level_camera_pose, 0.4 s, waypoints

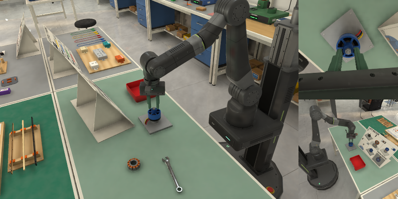R -23 649 894, 0 100 0, -100 0 9, 26. Camera 749, -4 56 82, 100 7 0
R494662474500600500400500509026

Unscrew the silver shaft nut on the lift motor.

R494663474500600500400500509000
